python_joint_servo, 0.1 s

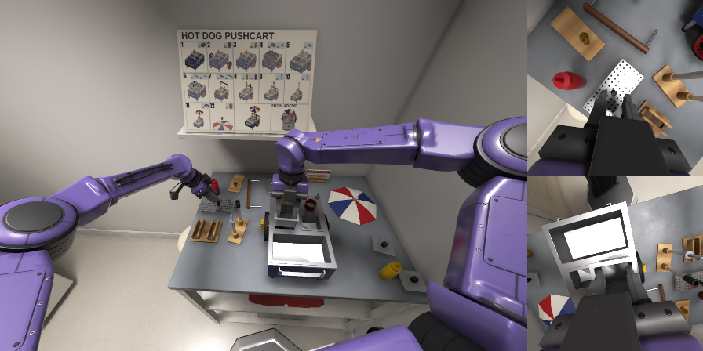R joints 133 39 50 110 104 91 42, 424 -150 207, -20 6 -98, 31 95 0, 39. L joints 103 18 50 61 -22 -60 -40, 649 89 84, 10 -39 -92, -97 -23 0, 29. Torso joints 754. Base. Head -12 43. Camera 132 -17 656, 71 -15 -68, -21 -98 0
right.servo_j([2.330, 0.680, 0.872, 1.916, 1.813, 1.585, 0.737])
right.gripper.move(0.039)
left.servo_j([1.799, 0.314, 0.869, 1.065, -0.388, -1.040, -0.693])
left.gripper.move(0.029)
torso.move(0.754)
base.move(0.000, 0.000, 0.000)
head.move(-0.209, 0.751)

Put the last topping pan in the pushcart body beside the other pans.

right.servo_j([2.288, 0.660, 0.859, 1.889, 1.791, 1.554, 0.693])
right.gripper.move(0.048)
left.servo_j([1.802, 0.317, 0.868, 1.072, -0.389, -1.038, -0.693])
